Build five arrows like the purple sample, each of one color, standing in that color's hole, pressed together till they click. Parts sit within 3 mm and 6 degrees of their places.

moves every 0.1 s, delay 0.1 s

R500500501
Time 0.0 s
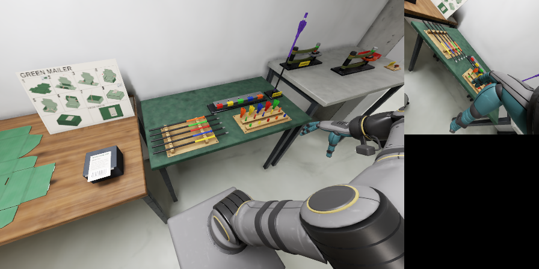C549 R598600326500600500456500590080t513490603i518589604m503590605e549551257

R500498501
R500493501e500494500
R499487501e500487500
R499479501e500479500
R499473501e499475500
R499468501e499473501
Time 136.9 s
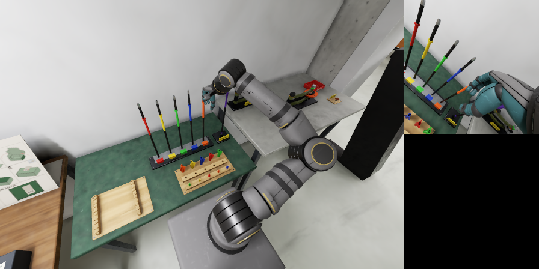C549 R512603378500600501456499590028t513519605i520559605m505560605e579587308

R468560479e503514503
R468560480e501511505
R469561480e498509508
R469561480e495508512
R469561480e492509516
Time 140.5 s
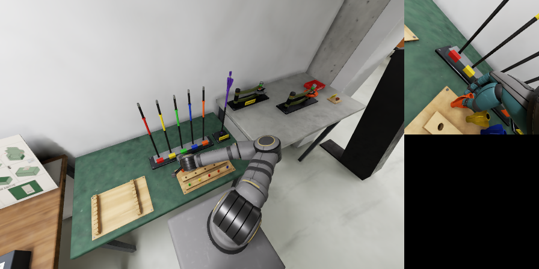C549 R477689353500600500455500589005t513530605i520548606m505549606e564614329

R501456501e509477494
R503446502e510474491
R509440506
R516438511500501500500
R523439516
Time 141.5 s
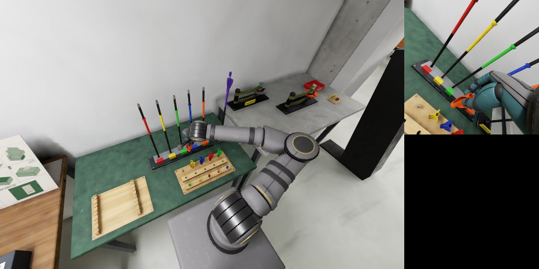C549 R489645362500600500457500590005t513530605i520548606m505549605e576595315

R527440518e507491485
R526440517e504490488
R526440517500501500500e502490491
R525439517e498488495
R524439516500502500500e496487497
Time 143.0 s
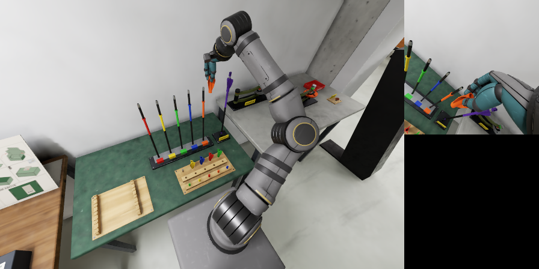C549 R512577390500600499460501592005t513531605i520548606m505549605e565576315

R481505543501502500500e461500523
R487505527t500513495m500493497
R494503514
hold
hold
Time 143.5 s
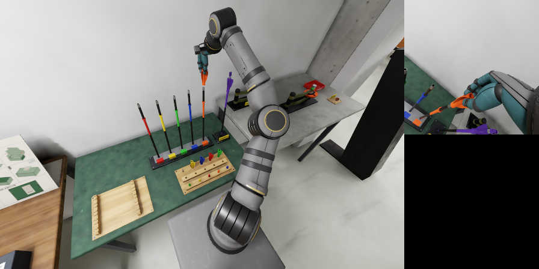C549 R506578404500600499462500592005t512530604i520548605m505549605e550575324

hold
R500505501503502500500
R500510500506503501500
R500513500
R500513499503502501500
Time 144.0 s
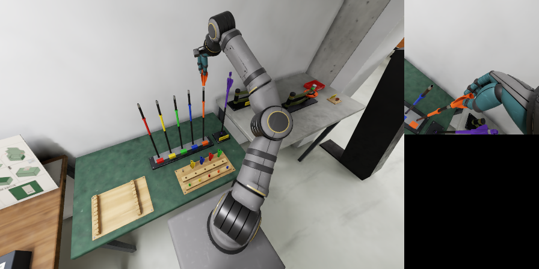C549 R505580404500600504464496593005t512530604i520548605m505549605e552575323

R500515500
R500518501
R500525501
R500532501e515514500
R500537500e516517500
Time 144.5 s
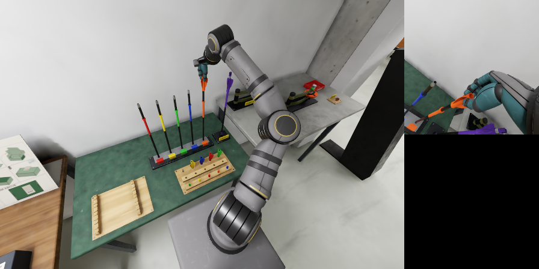C549 R505588404499600505465495593005t512530604i520548605m505549605e557578322

R501537501
R500532500
R500524500
R500514500
hold
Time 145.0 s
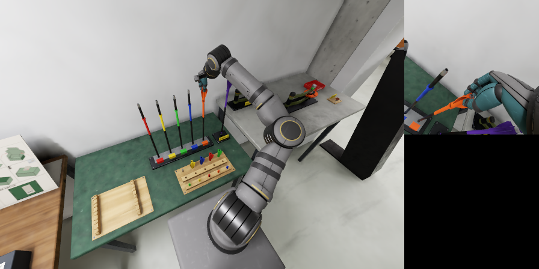C549 R505601404499600505465495593005t512530604i520548605m505549605e563583322

hold
hold
hold
Rt500507498i499496499m500496499
Rt500499500i500499500m500499500
Ri500501500m500501500
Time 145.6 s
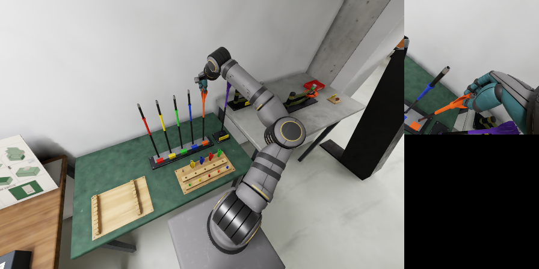C549 R506602405499600505465495593006t512530604i520548605m505549606e564584322

Rt500499500i500502500m500502500
Rt500499500i500503500m500503500
Rt500498500i500503500m500503500
Rt501492499i500509499m500508499
Rt501492500
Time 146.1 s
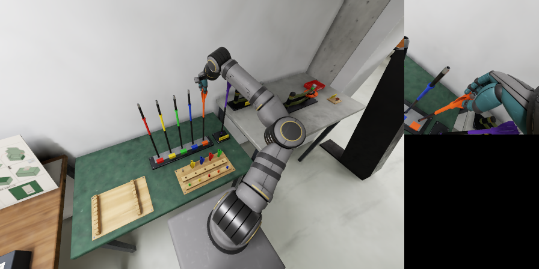C549 R506602405499600505465495593013t512527605i520552606m505553606e564584322

Ri500507500m501506500
hold
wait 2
R500497500
R500491500
R501479497
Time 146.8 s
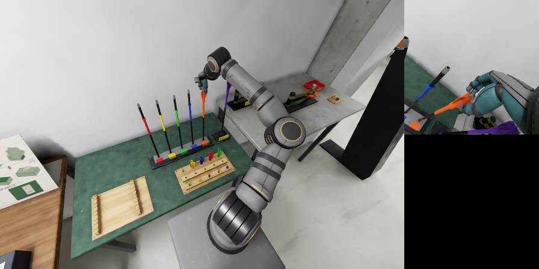C549 R506602405499600505465495593028t513519605i520560605m505560606e564584322

R503464492500499500500e493488499
R509461479
R518471463499499500500
R523491450499499499500e535500468
R523508443499498499500e542509463
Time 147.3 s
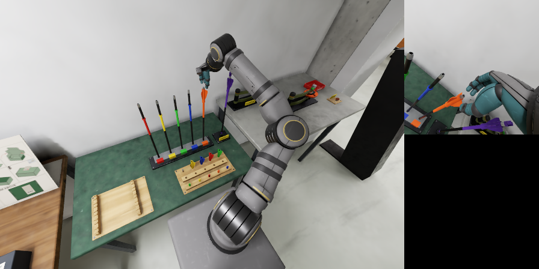C549 R508590399499600505464495593028t513519605i520560605m505560606e565580319

R515525446e540516464
R504540455499498500500e533521471
R492552466
R484560476498498500500
R479563482
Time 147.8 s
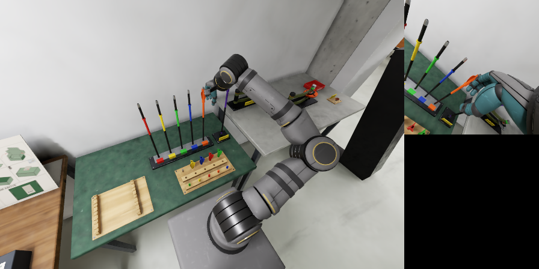C549 R514598380500600505462495592028t513519605i520560605m506560606e579586306

R478563484498498500500e507517500
R478563485e505517502
R478563485499498500500e504516504
R479563485e501514506
R479563485499498500500e500513508
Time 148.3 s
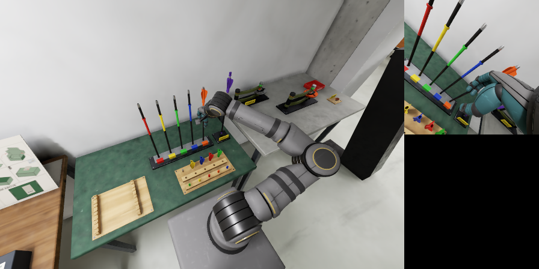C549 R505626372500600503460497592028t513519605i520560605m506560606e582592305

R480563485e498515511
R481563485499498500500e496515513
R481563485e494518516
R481563485499498500500e491523519
R481564486
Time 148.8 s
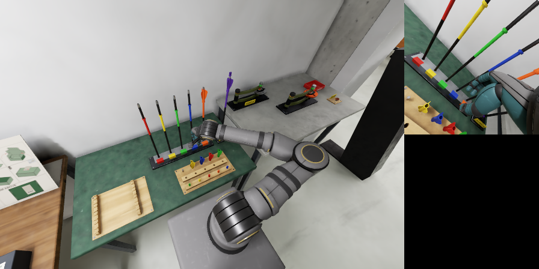C549 R497652366500600502458498591028t513519605i520560605m506560606e581598310

R483564487499498500500
R486565490
R490566493499498500500
R495559496e492536508
R498544498
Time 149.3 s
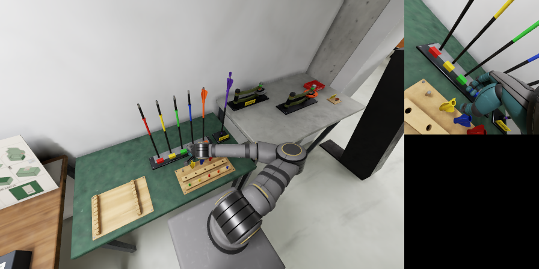C549 R490679361500600501456499590028t513519605i520560605m506560606e577610317

R499526499
R500512500
hold
hold
hold
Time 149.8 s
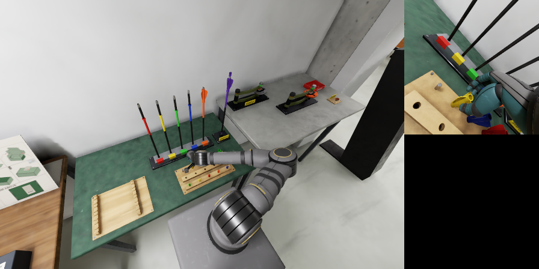C549 R490691360500600500455500589028t513519605i520560605m506560606e575618318

Rt500505500i500497500m500496500
Rt500507500i500494500m500494500
Rm500494500
Rt500506500i500494500m500494500
Rt500505500i500494500m500494500
Rt500505500i500494500m500494500
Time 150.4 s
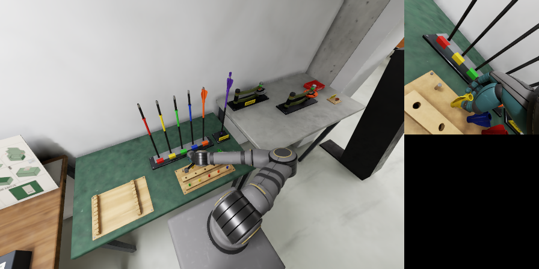C549 R490691360500600500455500589015t513526605i520554606m506553606e575618318

Rt500505500i500494500m500494500
Rt500502499i500496499m500498499
Rt500507498i499497499m500497498
Rt501513495i498496498m499495497
R500499500t502517494i498495498m499493497
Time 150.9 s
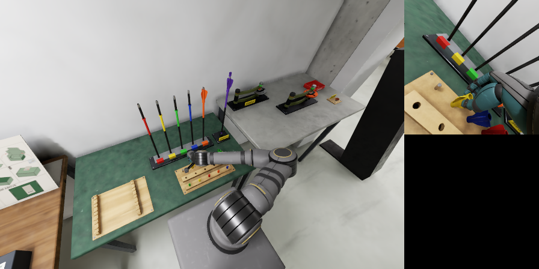C549 R490691360500600500455500589008t513528605i521548606m506549606e575618318

R500493500t502515495i499494498
R500485501i499492497m500493497
R500473501
R500463500i498491497
R499450500
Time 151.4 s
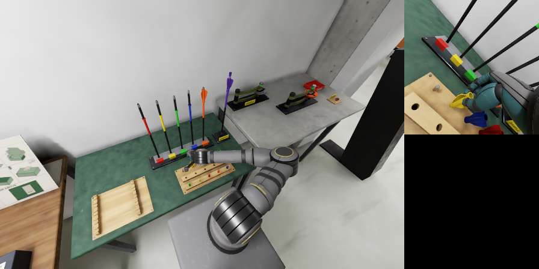C549 R490687360500600500455500589005t513531604i521549606m505548606e576616318

R496441499e503468496
R492435499500501500500e499469498
R487434498e496472501
R484434498e491473504
R482434498499501500500e489473506
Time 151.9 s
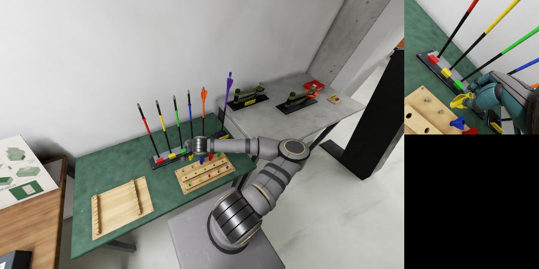C549 R488664360500600500456499590005t513531604i521549606m505548606e576603317

R482434498e487475507
R483434498e485476507
R483434498500501500500e484477507
R484434498e482477507
R484434497500501500500e481476506
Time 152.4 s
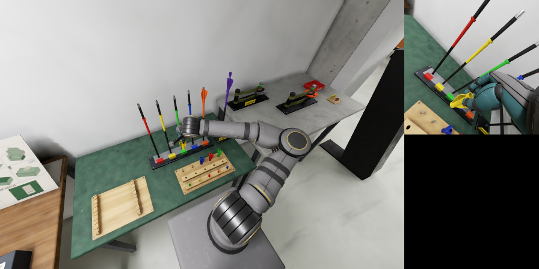C549 R481637359500600500457500590005t513531604i521549606m505548606e571593320

R485434497500501500500e479475505
R485433497e478474504
R486433497500501500500e476474503
R486433497e475473502
R487434498500501500500e473472500
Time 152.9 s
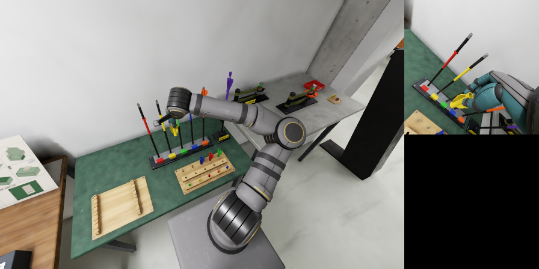C549 R475609358500600500458500591005t513531604i521549606m505548606e563583322

R486434500500502500500e470472498
R484436504e466472498
R478445517e460476500
R474458532e455481503
R471477547500501500500e452490508
